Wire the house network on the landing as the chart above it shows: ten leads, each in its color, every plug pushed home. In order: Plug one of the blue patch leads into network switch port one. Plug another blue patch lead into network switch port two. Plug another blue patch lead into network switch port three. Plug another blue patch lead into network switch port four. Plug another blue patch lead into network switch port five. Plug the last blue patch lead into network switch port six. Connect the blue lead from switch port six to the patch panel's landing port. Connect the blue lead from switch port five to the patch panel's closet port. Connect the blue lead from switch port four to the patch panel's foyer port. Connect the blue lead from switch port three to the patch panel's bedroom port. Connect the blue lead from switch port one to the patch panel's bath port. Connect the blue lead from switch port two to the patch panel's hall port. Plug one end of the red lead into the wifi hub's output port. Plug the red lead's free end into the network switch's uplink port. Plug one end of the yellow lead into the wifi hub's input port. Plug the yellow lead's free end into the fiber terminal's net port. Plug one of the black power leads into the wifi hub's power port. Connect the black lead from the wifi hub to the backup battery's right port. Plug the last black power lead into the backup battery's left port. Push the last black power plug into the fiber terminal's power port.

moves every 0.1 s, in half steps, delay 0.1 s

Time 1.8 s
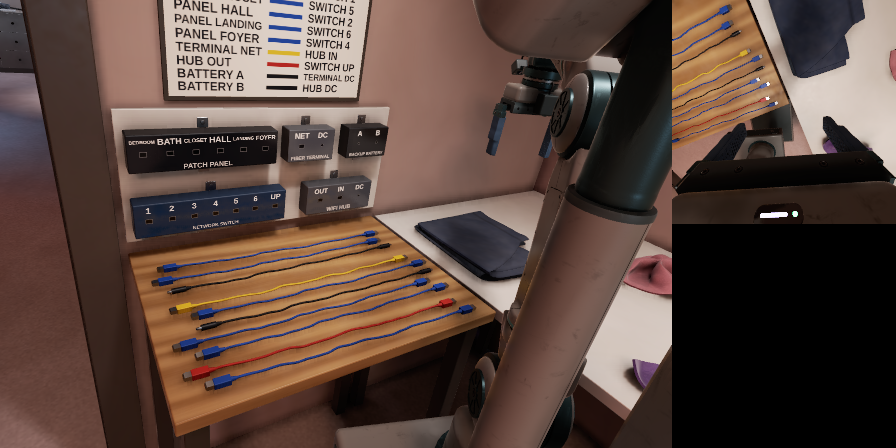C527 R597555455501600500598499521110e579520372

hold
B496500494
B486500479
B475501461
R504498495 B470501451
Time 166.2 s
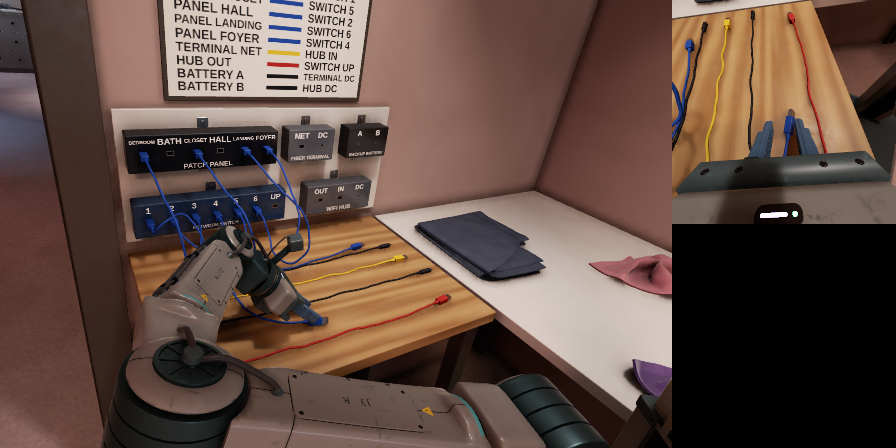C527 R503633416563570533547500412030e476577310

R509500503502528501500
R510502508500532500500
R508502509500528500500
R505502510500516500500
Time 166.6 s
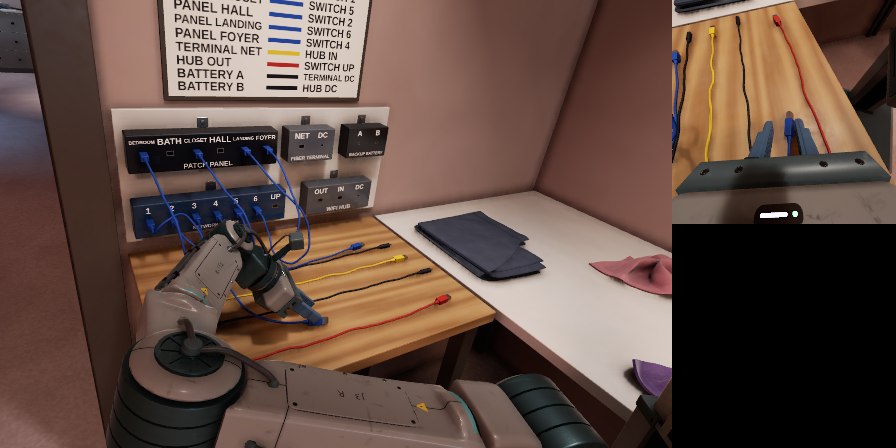C527 R505633417567570524532501405030e474579316

R501500511
R499500510
R499502510
R499504510e497510508
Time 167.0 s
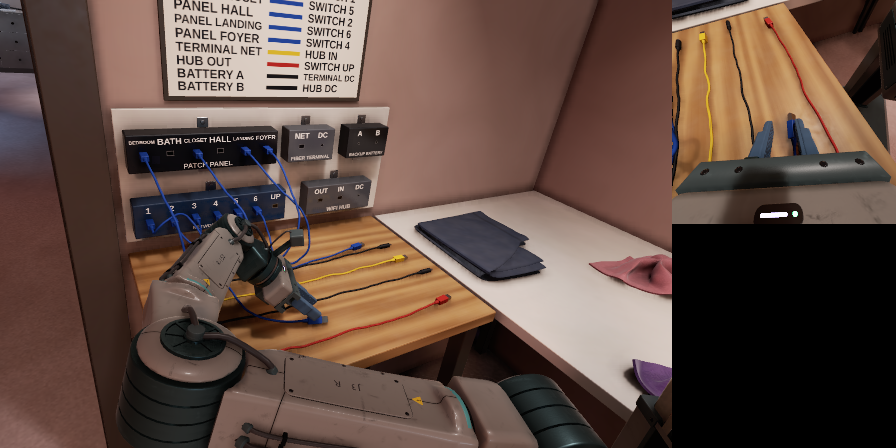C527 R505633419569570519526501403030e474580320

R497504508
R498504506
R499504502
hold
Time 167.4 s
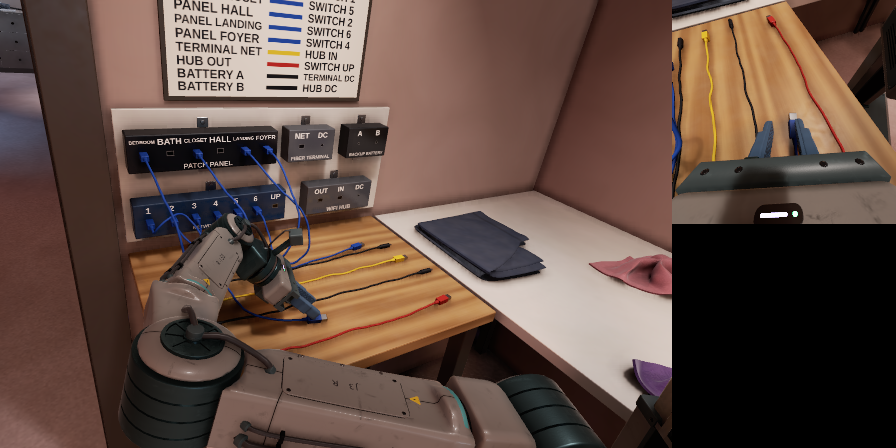C527 R505634420569570519526501403030e473581322

R500502500
hold
hold
hold
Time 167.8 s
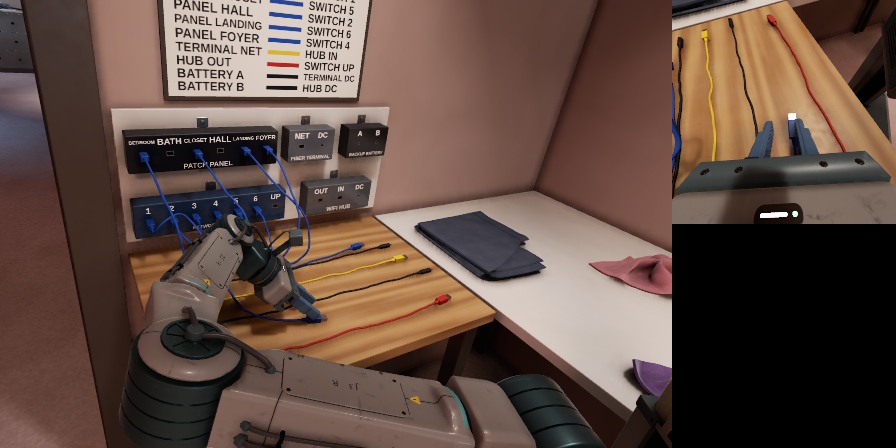C527 R505634420569570519526501403030e473582322

hold
R501500498499500502500
R500498494
R501498490
R500500487
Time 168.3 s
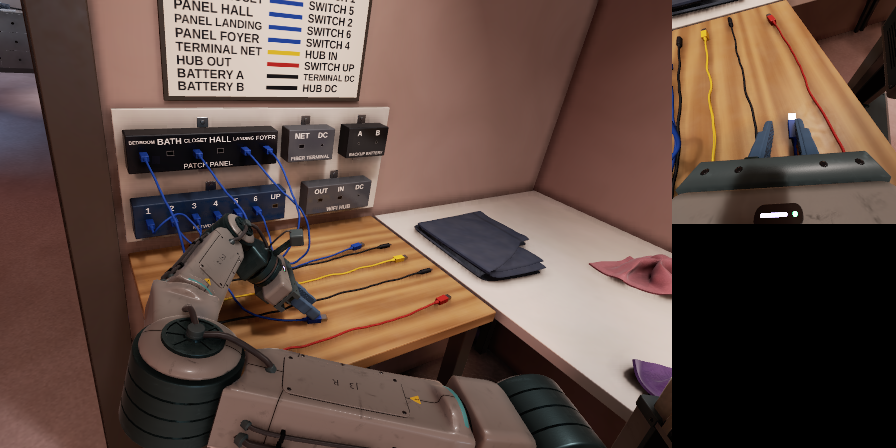C527 R505634420568571519526500403030e473581322

R499506491
R499512496
R500514500
R500510500
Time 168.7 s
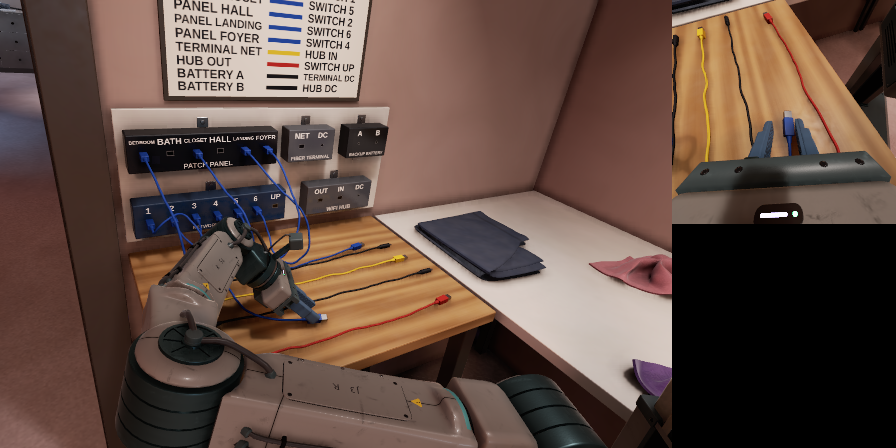C527 R504635418568571519526501403030e474581320

R500506500
hold
hold
R500500500498500499470
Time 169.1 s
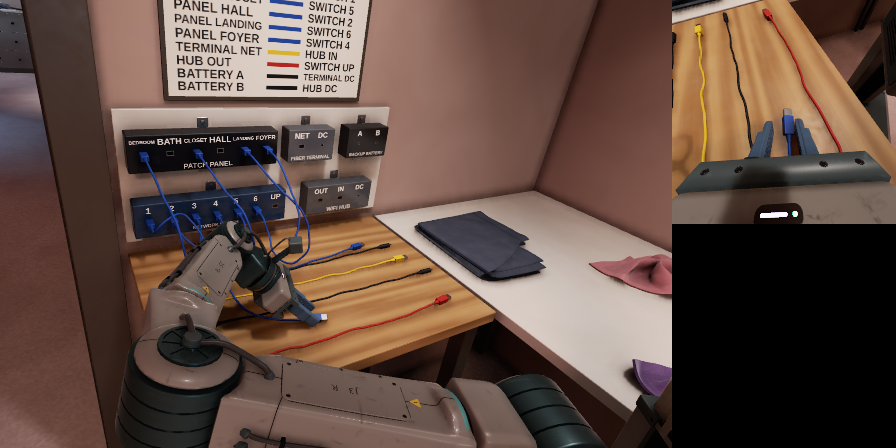C527 R504637418568571519526501403030e473582320

hold
hold
hold
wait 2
R497482491
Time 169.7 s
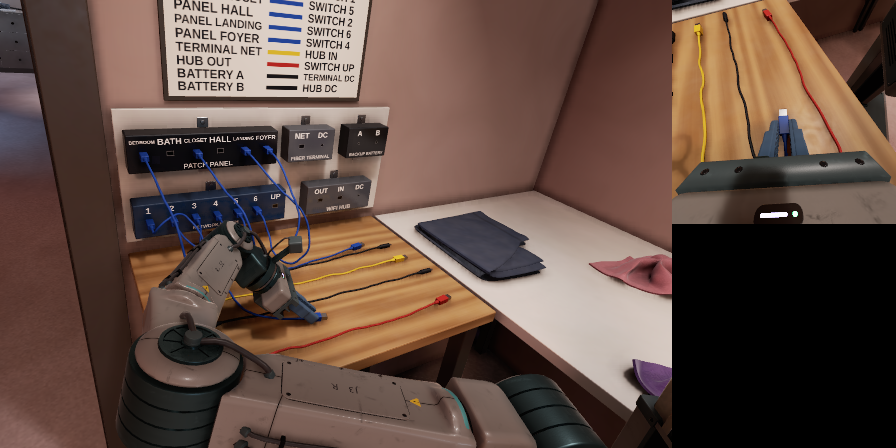C527 R504637418569571518526500403014e473582320

R492464480500498500500
R483456475500488500500
R472462478500478500500
R460470482500464500500
